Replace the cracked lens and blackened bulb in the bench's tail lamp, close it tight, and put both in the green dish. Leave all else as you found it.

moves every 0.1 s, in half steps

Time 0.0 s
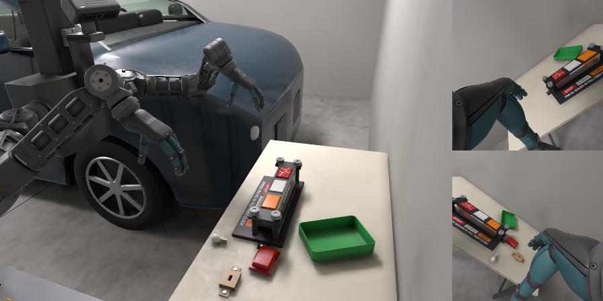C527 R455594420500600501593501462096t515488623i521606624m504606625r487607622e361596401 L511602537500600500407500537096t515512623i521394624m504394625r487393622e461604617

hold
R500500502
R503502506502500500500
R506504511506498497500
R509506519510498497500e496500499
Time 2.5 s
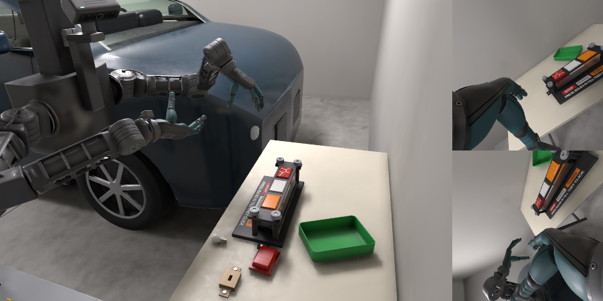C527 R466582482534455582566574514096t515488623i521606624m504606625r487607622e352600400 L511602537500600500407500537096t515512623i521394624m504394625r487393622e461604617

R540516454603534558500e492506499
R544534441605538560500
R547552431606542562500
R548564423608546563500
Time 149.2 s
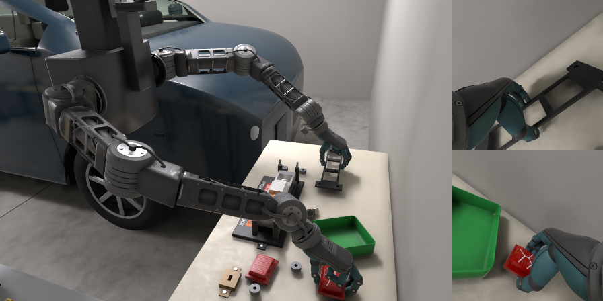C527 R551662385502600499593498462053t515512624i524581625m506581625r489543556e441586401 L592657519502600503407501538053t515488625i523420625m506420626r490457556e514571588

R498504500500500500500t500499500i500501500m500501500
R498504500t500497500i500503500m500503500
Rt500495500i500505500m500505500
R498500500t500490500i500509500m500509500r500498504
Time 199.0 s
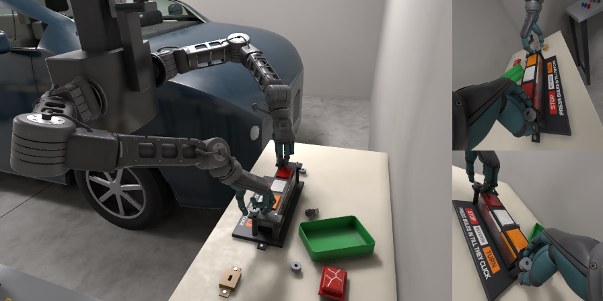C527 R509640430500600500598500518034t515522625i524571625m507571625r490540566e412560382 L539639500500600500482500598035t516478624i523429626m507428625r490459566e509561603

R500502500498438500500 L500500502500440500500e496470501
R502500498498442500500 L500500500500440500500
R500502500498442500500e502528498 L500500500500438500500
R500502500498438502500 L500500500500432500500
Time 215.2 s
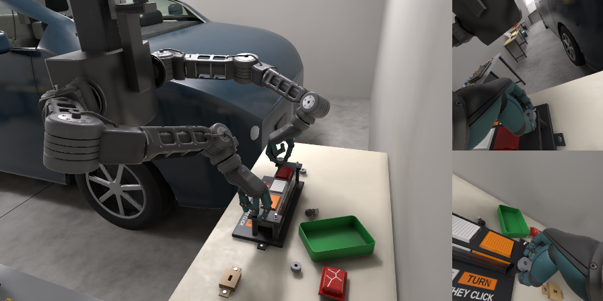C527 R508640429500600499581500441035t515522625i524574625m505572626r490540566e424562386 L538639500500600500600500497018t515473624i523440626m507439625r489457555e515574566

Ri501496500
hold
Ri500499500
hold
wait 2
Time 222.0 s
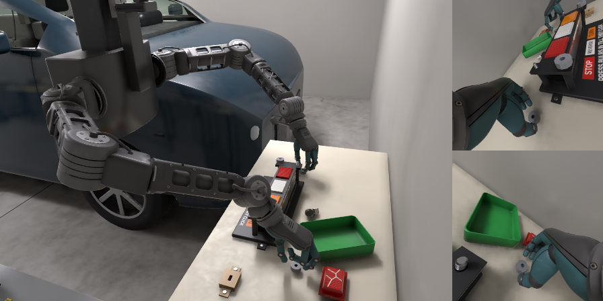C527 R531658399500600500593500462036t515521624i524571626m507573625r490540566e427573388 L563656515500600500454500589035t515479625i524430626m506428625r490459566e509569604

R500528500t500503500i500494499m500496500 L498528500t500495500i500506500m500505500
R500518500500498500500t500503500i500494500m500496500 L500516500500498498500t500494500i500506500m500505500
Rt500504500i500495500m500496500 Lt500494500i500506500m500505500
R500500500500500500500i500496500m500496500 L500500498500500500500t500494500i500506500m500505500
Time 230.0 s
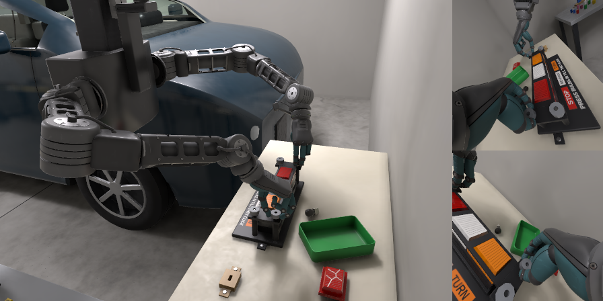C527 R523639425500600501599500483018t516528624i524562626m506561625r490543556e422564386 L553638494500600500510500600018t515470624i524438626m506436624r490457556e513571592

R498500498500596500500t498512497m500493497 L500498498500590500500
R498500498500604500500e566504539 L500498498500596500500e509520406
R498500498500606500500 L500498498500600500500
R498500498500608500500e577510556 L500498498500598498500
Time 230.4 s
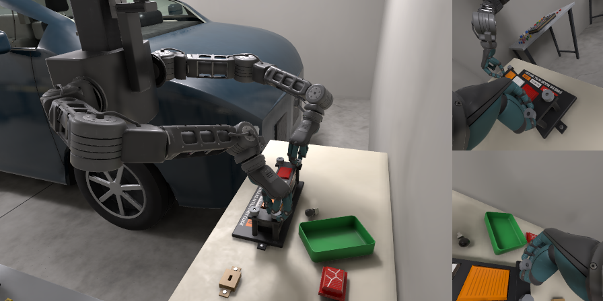C527 R523639424500600501564500423018t514527624i524561626m506561625r490543556e434565393 L553638494500600500569500572018t515470624i524438626m506437624r490457556e515577574

R498500498500608500500 L498498498500594500500
R498500500500608502500e568520563 L498498498500590500500e478492374
R496500501500606502500t502513497 L500498498500584498500
R496500503500586500500 L500498498502566498500t499484496m500504499
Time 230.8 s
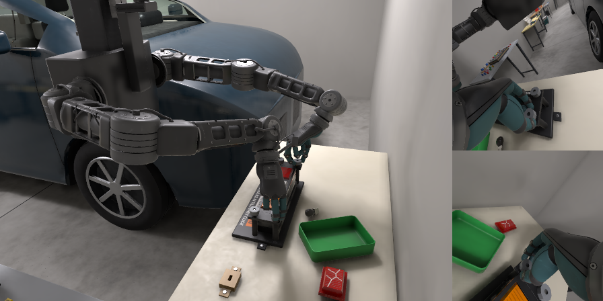C527 R523639424500600500492500400018t513527624i524560626m506561625r490543556e448570405 L553638494499600499599501516019t516471625i524438626m506437624r490457556e511577549

R496500503500546500500 L500498498502536498500
R498500502500514500500
L500498498502502498500
L500498498
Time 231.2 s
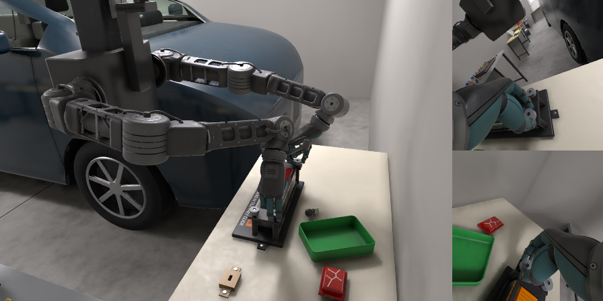C527 R523639424500600500471500404018t514527624i524561626m506561625r490543556e451572409 L553638494499600500600501500019t515471625i524438626m506437625r490457556e508577542

hold
Rt501507498i499495498m500496498 Lt499491497i499505498m500502499
Rt500501500i500499500m500499500 Lt500499500i500501500m500501500
Rt500498500i500502500m500502500 Lt500502500i500498500m500498500
Rt500496500i500504500m500504500 Lt500504500i500496500m500496500
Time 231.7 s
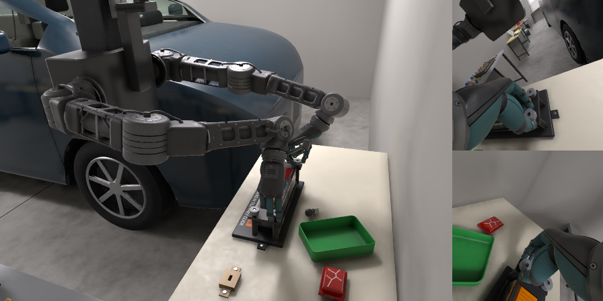C527 R523639424500600500471500404021t514526625i524562626m506562625r490543556e451572409 L552638494499600500600501500022t516473625i525437626m506437625r490457556e508577542

R500502500500478500500t500492500i500510500m500509500r500499502e492488489 L500500500502486498500t499507500i500490500m500490500r500501502
R502500500500440500500t501496500i499510499m500509500r500499505 L502500502502456500500t499506499i499491499m500493500r500502506
R502498500500408500500t501499500i499506500m500505500r500499505 L503500504500430500500t500502499i499495499r500503507e533494606
R500500500498394500500i500501500r500499506 L500500502500416500500r500502506
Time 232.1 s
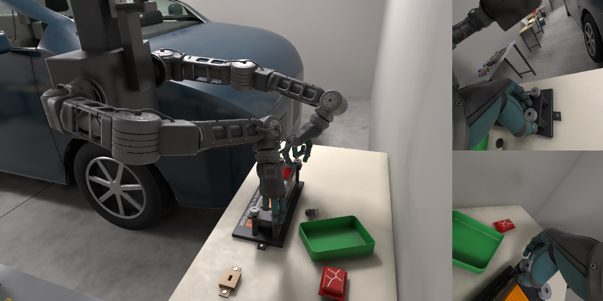C527 R523639424500600500508500400036t514521625i523572625m506572625r490542560e446569403 L553638494500600500596500527036t515479624i524428625m506428625r490459561e512577553

R498500500498392500500r500499505e431474439 L498500500500408500500r500501504
R498500500500392500500r500499504 L500500500500404500500r500500503e512492624
R500498500500394500500 L500500502500402500500
R500498498500396500500 L500500500500402500500e495478606
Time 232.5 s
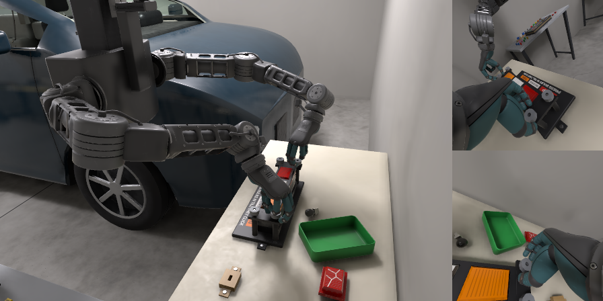C527 R523639424500600500575500434035t515522625i524572626m506571625r490541565e432564391 L553637494500600501559499581035t515478624i523428625m506428625r490460565e515575578

R500500498498402500500 L500502502498404498500
R500500498500408500500 L500500500498412498500
R500500500500416500500e474502488 L500502502498420500500e491458550
R502498498500426500500 L500500500500426500500
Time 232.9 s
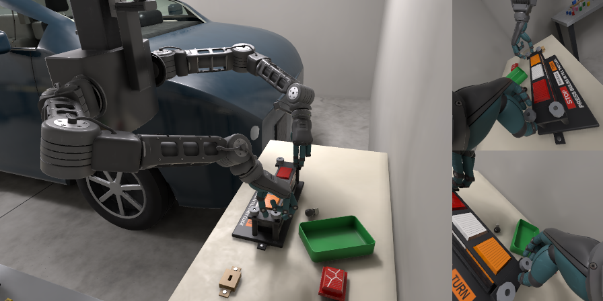C527 R522640425499600500600501495035t515522625i524572626m506571625r490541566e421564385 L553638494500600501500499600035t515478624i523428625m506428625r490460566e513568593

R501498496500432500500 L502500500500430500500
R501500496500438500500 L500500500500436500500
R500500498500440500500 L500500500500438500500
R500500500500442500500 L500500500500438500500
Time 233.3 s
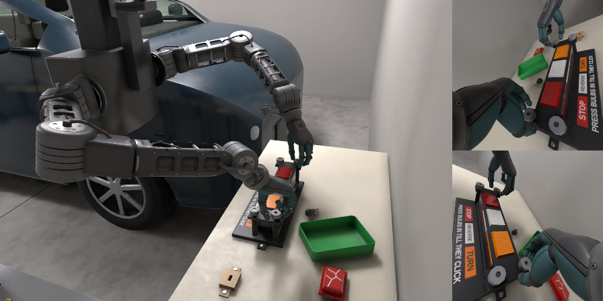C527 R523639424500600500592500540035t515522625i524572626m506571625r490541566e420566384 L553638494500600501455499589035t515478624i523428625m506428625r490460566e512557594

R500502500500442500500 L500500500500436500500
R500502500498438500500 L502500500500428500500
R500502502498432500500 L502500500500420498500
R500500500498422500500e544526524 L502498498500410498500
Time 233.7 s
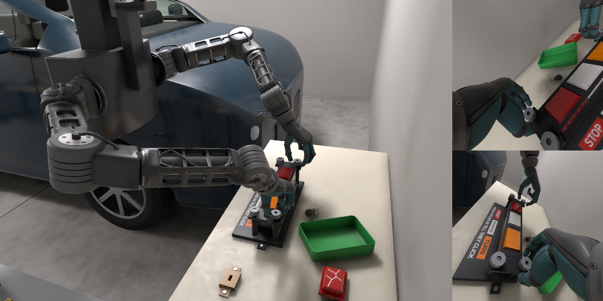C527 R523639424500600500566500575035t515522625i524572626m506571625r490541566e424573386 L553638494500600501417499556035t515478624i523428625m506428625r490460566e512555590

R500500500500414500500 L500498498500400500500e509502434
R500500500500406500500 L500498498500392500500
R500500500498402500500 L502498500500390498500e507506404
R500504502498400502500 L500502502502388500500
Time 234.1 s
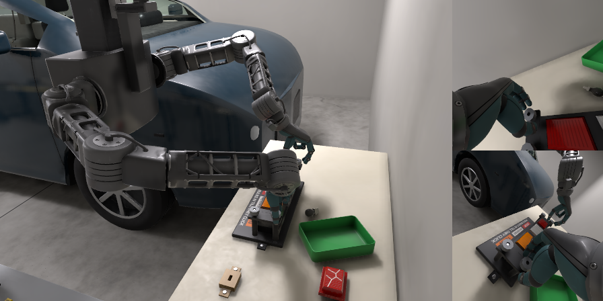C527 R523639424500600500507500600035t515522625i524572626m506571625r490541566e438577396 L553638494500600500401500486035t515478624i523428625m506428625r490460566e514556575

R500500502498398502500 L500500500502388500500
R500502502498398500500 L498502498500388500500e491530410
R498502500496400501500 L498500498500392500500
R498500500496430501500 L498500498500426500500
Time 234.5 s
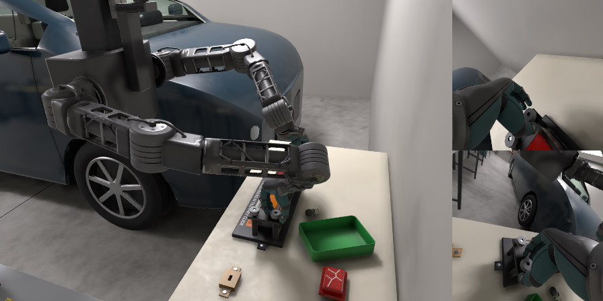C527 R523640424500600501439499579035t515522625i524572626m506571625r490541566e455578415 L553637494501600500441500419035t515478624i523428625m506428625r490460566e513562556

R500498500496468501500 L498502500502468502500
hold
L498500498500500500500
hold
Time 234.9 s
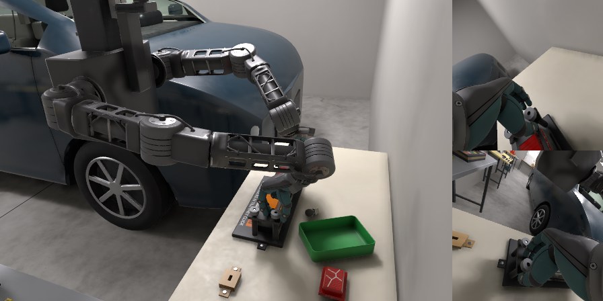C527 R523639424500600500429500570035t515522625i524572626m506571625r490541566e457578419 L552638494500600500453500412035t515478624i523428625m506428625r490460566e512564553

hold
R500500500500502500500t500504500i500495500m500496500 L502500500500502500500t500497500i500502500m500503500
Rt500506500i500494500m500495500 Lt500496500i500503500m500504500
Ri500494500m500495500 Lt500496500i500503500m500504500
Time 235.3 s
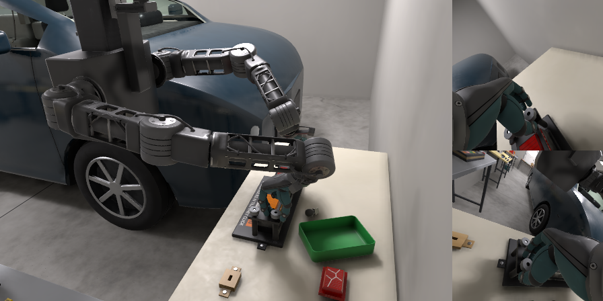C527 R523639424500600500429500571028t515525625i524568626m506568625r490541566e457578419 L553638494500600500452500412031t515476624i523430625m506431625r490460566e512564553

Rt500505500i500494500m500495500 Lt500497500i500503500m500504500
Rt500505500i500494500m500495500 Lt500497500i500503500m500504500
Rt500500499i500494500m500495500 Lt500497500i500503500m500504500
Rt500501499i499497499m500499499 Lt500497500i500503500m500504500
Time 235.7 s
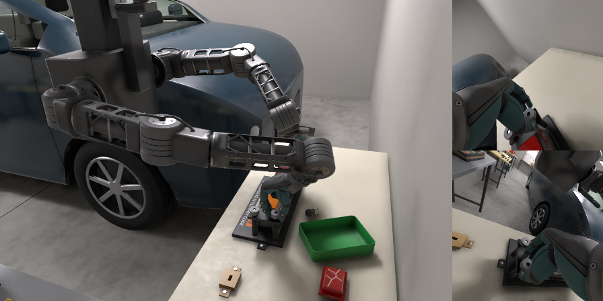C527 R523639424500600500429500571020t515528625i524562626m506564626r490541566e457578419 L553638494500600500452500412024t516473624i523434625m506435625r490460566e512564553

R500500498500506500500t501507498i499497498m500497498 L500500500500506500500t499502500i500503500m500499500
R502500498500540500500t501514497i499495498m500495498r500500497e476494461 L500500500500544500500i500503500m500499500
R502500498500578500500t501514497i499494498m500494498 L500500500500584500500t499500500i500499500m500501500e511468561
R502500498500598500500t501511498r500500497 L500500502500606500500t500493499i500501500m500504499
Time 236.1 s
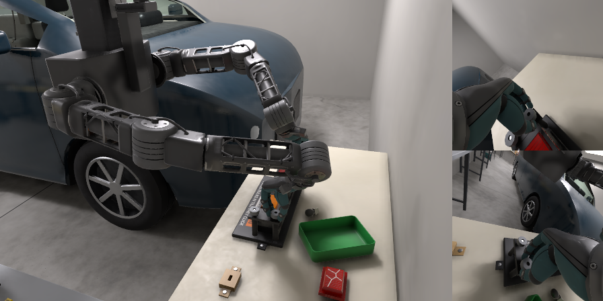C527 R523639424500600499450500587018t515530624i524562626m507565626r490541563e452577411 L553638494500600500429500430024t515474624i524435625m506435625r490460566e513561559

R500500498502600498500t501511497i498493498m499492497r500500497 L500502500500610500500t501488498i499504499m500506498r500500497e506468588
R502500498502602498500t502512497i498492498m499491497 L500500500498610502500t501485496i499506498m499507497
R501498496502602498500t501513496r500500497e410488424 L500500500498610502500t500487496r500500497e497484595
R501498496502600498500i499491497r500501497 L500500500500610500500t500487496m500508497r500500497
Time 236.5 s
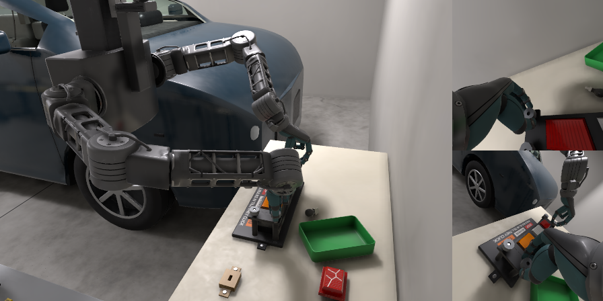C527 R522640425499600499520501598018t516530624i524562626m506564626r490541560e435576393 L552638494500600500400500502019t516470624i523436625m506437625r490460563e514556578

R501498496502594498500 L502500500500606500500t499488497i500506499e490494582
R501498496502586498500r500501498 L502500500498598502500r500500497
R503498495502578498500e458462476 L502500500498590502500t498488497r500499497
R501496496502568498500r500501498 L500502500498576502500
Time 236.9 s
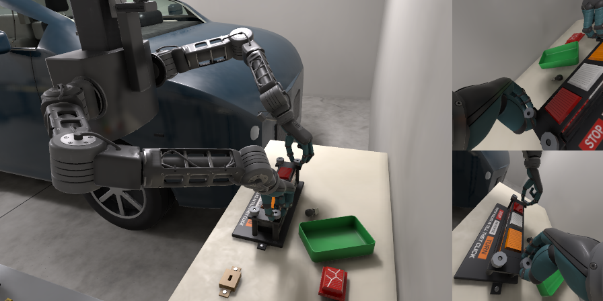C527 R523640425499600500573501568018t515530624i525561625m506564626r490542557e423571386 L552638494500600501426500567019t516470624i524437625m507436625r490459559e512556592

R501496496500560498500 L500502500500566502500e496502517
R501496496500558498500 L500500498500560500500r500499498
R501496496500558498500e493478497 L500500498498560500500e502546514
R501498496500560500500e496496499 L500500498498562502500t499490497i499504498m499508497
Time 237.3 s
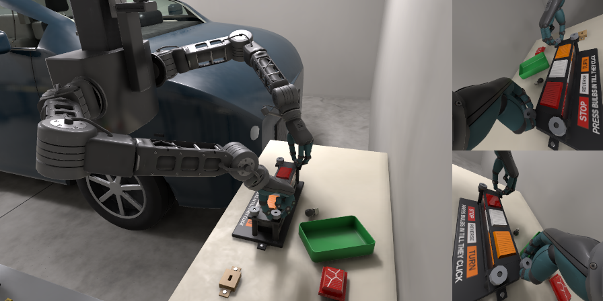C527 R522640425499600500595500532017t515530624i525562625m506564626r490543556e420564384 L553638494501600500462500593019t515470624i524437625m507436625r490458557e512560595

R501498496500564500500 L500500498500566502500t499492498i499502499m499506498r500499499
R501496496500570498500 L500500498500572500500
R501496496500578498500 L500500498500578500500m500506498
R502498498502586500500 L500500498498584500500t500491498
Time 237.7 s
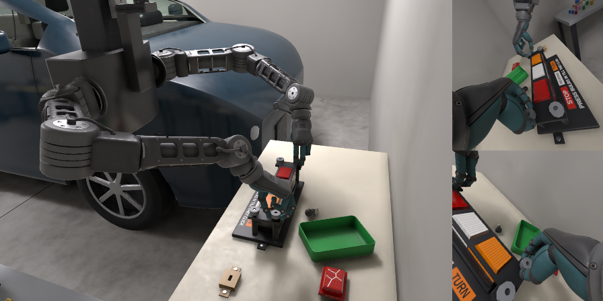C527 R523640425500600500599500484017t515530624i525562625m506563626r490543556e422565385 L553638494500600501511499599019t515471624i523437625m506436625r490457556e513571592

R502498498502594500500e552502527 L500500498498590500500t500489497i500504499m500507498e512528426
R502498498500602500500 L500500498500596500500t500488496m500508497
R502498498500606500500 L500500498500598498500t500487496i499505499
R500498498500608498500e574514554 L499500496500596500500i499504499
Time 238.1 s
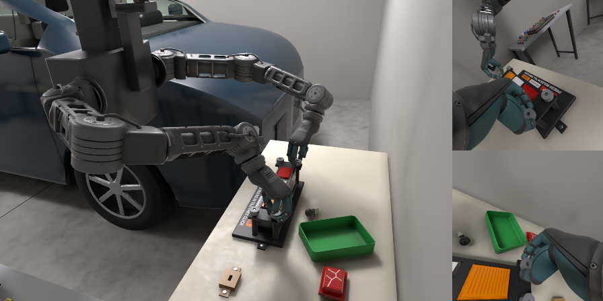C527 R523640424499600500564501423017t514529624i525561625m506563625r490543556e434566393 L553638494500600500570500571019t515471624i524438625m506437625r490457556e515577574

R498498498500608500500e573504560 L500500498500592500500
R498498498500608500500e570504565 L499500496502588498500
R498498498500606500500 L500500498502584498500
R498498498500586500500 L500500498502566498500
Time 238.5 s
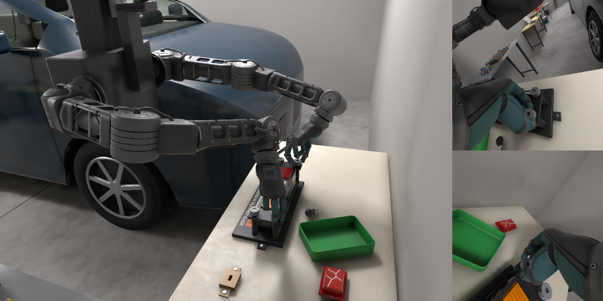C527 R523640424500600500493500400017t514529624i525561625m506563625r490543556e448569405 L553638494499600499599501516019t515471624i523438625m506437625r490457556e511577549

R498498500500548500500 L499500496502536498500
R498500500
L500500498
Lt497486496m500506498
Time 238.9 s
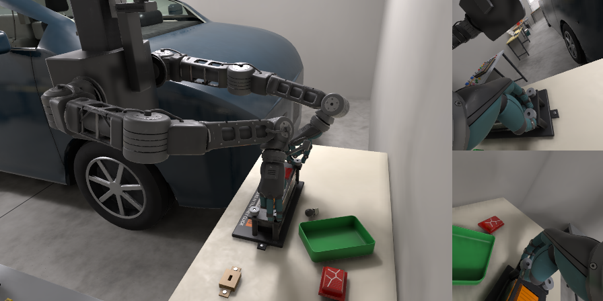C527 R523640424500600500471500404017t514529624i525561625m506563625r490543556e451571409 L553638494499600500600501500019t516471624i523438625m506438625r490457556e508578541

hold
Rt501508498i498496499m500496498 Lt498492498i500502500m500503499
Rt500501500i500499500m500499500 Lt500499500i500501500m500501500
Rt500498500i500502500m500502500 Lt501502500i500498500m500498500
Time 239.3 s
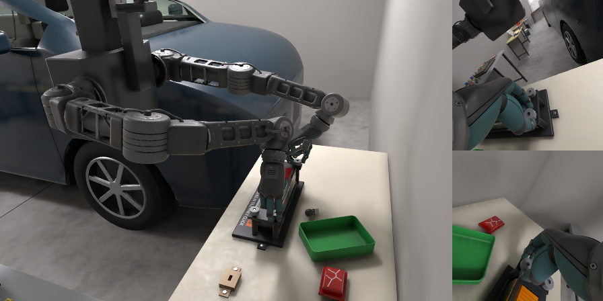C527 R523640424500600500472500404019t514529624i525562626m506564626r490543556e451571409 L553638494499600500600501500020t516472624i524438625m506437625r490457556e508578542

Rt500496500i500504500m500504500 L500500498t500504500i500496500m500496500
R498500498500480500500t500493500i500510500m500508500r500499502 L502500500502486498500t500506500i500493500m500492500r500501502
R500498498500440500500t500493500i499510500r500499505e471476466 L502500500502456498500t499505500i500493500m500493500r500501505e526490567
R500498500500408500500t501497500i499506500m501504500r500499506 L502500502500430500500t499502500r500501505
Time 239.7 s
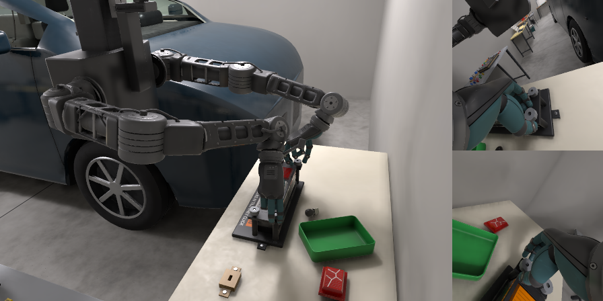C527 R523640424500600500490500401033t514522624i525571626m506571626r490542558e449569406 L553638494501600500599499513033t516478624i524431625m506430625r490458558e510577547

R500500502498396500500i499501500r500499506 L501500504500416500500r500501506e532490625
R500502502498394500500r500499505e433476441 L500500502500410500500r500501505
R500498500498392500500r500499504 L500500502500406500500r500501504e510488628
R500498498498394502500 L500500500498404500500
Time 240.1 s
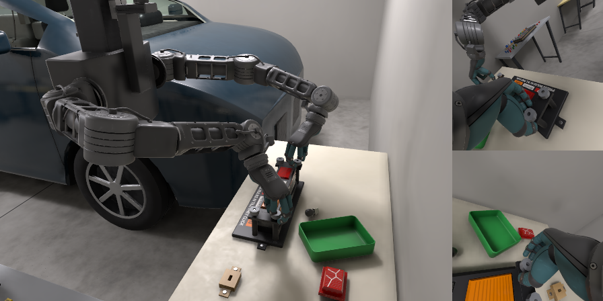C527 R523640424500600500561500421035t515522624i524572626m507572626r490540565e436564394 L553638494500600501573499568035t515478624i524429625m506429625r490459565e515575572

R500498498500396500500 L500498500498402500500
R500502500500402500500 L500500502500404500500r500500501e489472594
R498500498500408500500 L500500502500410500500
R500500498500416500500e472500486 L502500500498418498500e491452548
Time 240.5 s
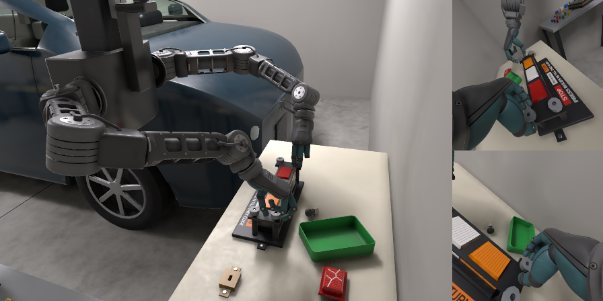C527 R522640425499600499598500481035t515522624i524572626m507572626r490540566e423563386 L553638494500600501514499599035t515478624i524429625m506429625r490459566e513570591

R501500496500426500500 L500500500498426498500
R502498498500432500500 L500498500500432500500
R502500498500440500500 L500500500500436500500
R502500498500444500500 L500500500500440500500
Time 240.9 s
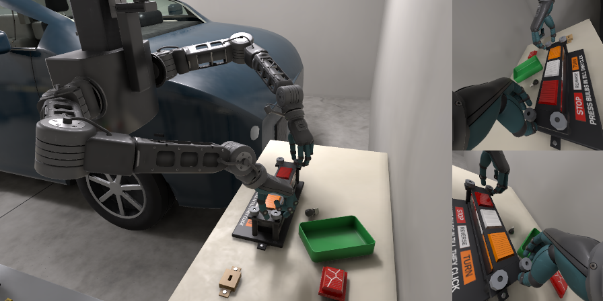C527 R523640424500600500596500529035t515522624i524572626m507572626r490540566e420564384 L553638494500600501465500594035t515478624i524429625m506429625r490459566e512558594

R500502500500444500500 L498502500500440500500e499488496
R500500500498442500500 L500500500500436500500e502512500
R500502500498436500500 L502500500500428500500
R500500500498430500500 L504498499500420498500
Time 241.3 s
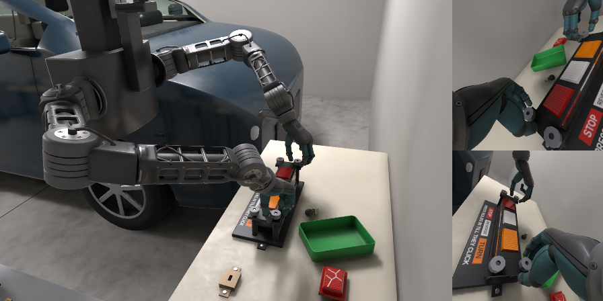C527 R523640424500600500575500566035t515522624i524572626m507572626r490540566e422570385 L552638494500600501428499569035t515478624i524429625m506429625r490459566e512557593

R500502500500420502500e546530526 L504500499500408498500
R500500500500412502500 L500500498500398498500
R500500500498406500500 L500498498500392500500e510504418
R500502500498402500500 L500498500500388500500
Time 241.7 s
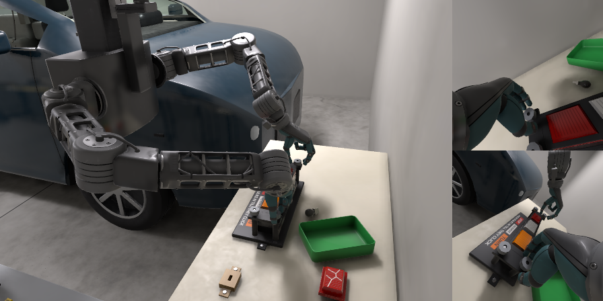C527 R523640424500600500524500597035t515522624i524572626m507572626r490540566e434576392 L553638494500600500400500506035t515478624i524429625m506429625r490459566e514559581

R500502502498400500500 L502500500500388500500e502510401
R498502502498400500500 L500502500502388500500
R498500500498398500500 L498500500502388500500e490518402
R500500500496400503500 L496500499500392500500
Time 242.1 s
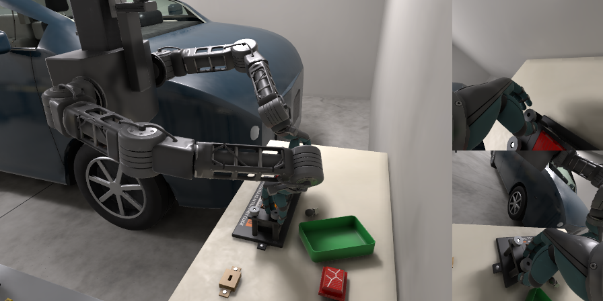C527 R523640424501600501454499589035t515522624i524572626m507572626r490540566e451578409 L553638494500600500426500432035t515478624i524429625m506428625r490459566e514562561

R500500502496430503500 L498498498500424500500
R500500500496468501500 L498502500
hold
hold
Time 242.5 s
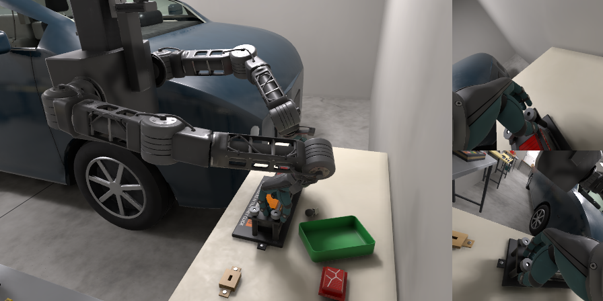C527 R523640424500600500429500570035t515522624i524572626m507572626r490540566e457578419 L553638494500600500453500412035t515478624i524429625m506429625r490459566e513565554

L502500500502500500500
hold
Rt500505500i500494500m500494500 L500500500500500500500t500495500i500504501m500505500
R500500500500502500500
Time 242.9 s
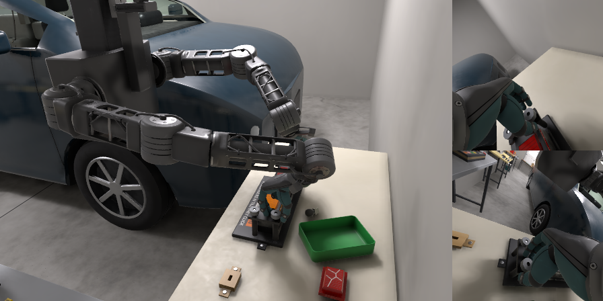C527 R523640424500600500429500570032t515523624i524570626m507571626r490540566e457577419 L553638494500600500453500412033t515477624i524429625m506430625r490459566e512565553

Ri500494500m500494500 L500500502500502500500t500495500i500504500m500505500
R500500500500500500500t500504500i500494500m500494500 L500500500t500496500i500507500m500505500
Rt500504500i500494500m500494500 L500500500500500500500t500496500m500505500
Rt500504500i500493499m500499499 Lt500498500i500506500m500505500
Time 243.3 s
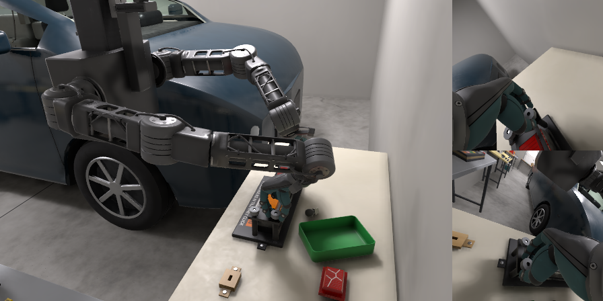C527 R523640424500600500429500570021t515527624i524563626m507564626r490540566e457577419 L553638494500600500452500412022t515472625i524436626m506436626r490459566e512565554

Rt500501500i500498499m500497499 Li500503499m500501499
Rt500507498i499496499m499495498r500500499 Lt500492498i499504498m500503498r500500499
R500500500500514500500t501511497i499495498m499493498r500500497 L500500498500516500500t501486496i499506497m500505497r500500497
R502500498500552500500e466496446 L500500498500556500500t501485496i499508498m500506498e510474539
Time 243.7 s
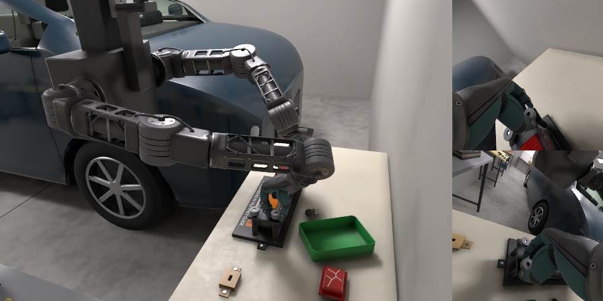C527 R523640424500600499435500576018t515528624i524561625m506563626r490540564e457578418 L553638494500600500445500416019t516471624i524437625m506437625r490459564e513565554

R502500498502586500500i499494498m500493497r500500497 L502500500498594500500m500506498r500500497
R502500498502600498500t501511497i498493498m500492497r500500497e421496400 L502500500498610500500t501486496r500500497e509464590
R502500498502600498500t501513497i498492498m500491497 L502500500500612500500i498507498
R501500496502602498500t501514496r500500497 L502500500500610500500r500500497e499476595
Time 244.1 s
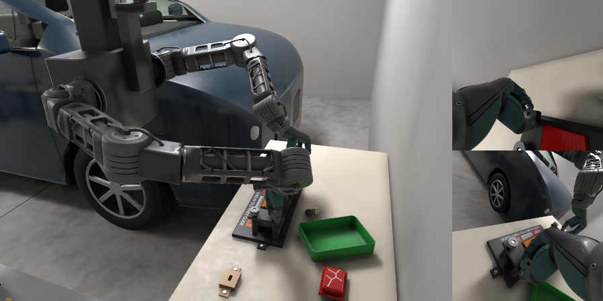C527 R523640425500600499498501600018t515529624i524561626m506563626r490540561e443577400 L553638494500600500402500479018t516471624i524438626m506438625r490459561e514558571

R501498496502602498500 L500500500500610502500
R503498495502598498500r500501497e419480443 L500500500500608502500r500499497e492494588
R503498495502590498500i498491497m499490496 L500500500500604500500
R501498496502582498500 L502500500498594500500e490498556
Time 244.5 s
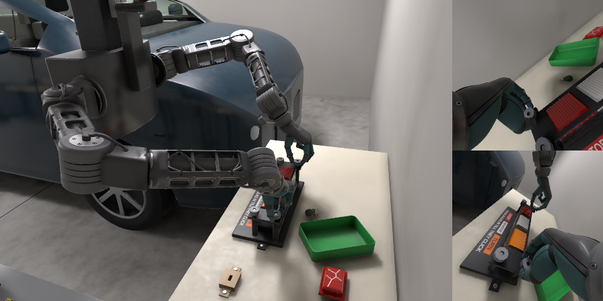C527 R522640425499600500560501580018t516529624i524561626m506563626r490541557e427573388 L553638494501600501415500552018t516470624i524437626m506437625r490458558e513557588

R501498496500574498500r500501499e460462477 L500502500498584502500t500487496i499508497r500499498
R503498493500564498500 L500502500500572502500
R501498494500558498500 L502502500500564502500
R501496494502556498500t500514496r499501499 L502500498498558502500
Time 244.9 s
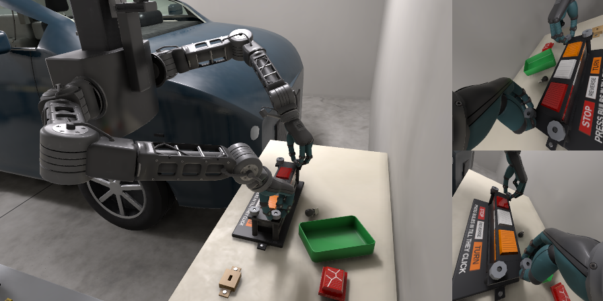C527 R523640425500600500589500545018t516529624i524561626m506563626r490542557e421566385 L553638494500600501451500587018t516470624i525437625m506437625r490458556e512557594

R501498496500556498500 L500500498498558502500e502544512
R501498496500560500500e498486500 L500500498500560500500
R501498496500564500500 L500500498500566500500
R501498496500572500500t500512497i499493498m500492497 L500500498500572500500
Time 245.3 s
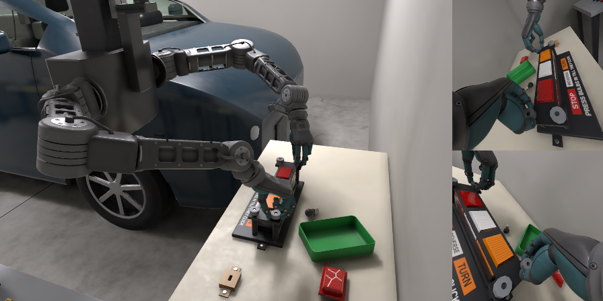C527 R523640425499600501600501503018t515529624i524561626m506563626r489543556e421563385 L553638494500600500493500600018t516470624i525437625m506437625r490458556e512566595

R499498496500578500500t500514496i499492497m500491496 L500500498500580500500
R499498496500586500500t500512497i499493498m500492497 L500500498500586500500
R499498496500596500500t500511497e550502527 L500500498498592500500
R499498496500604500500t500512497 L500500498498596500500
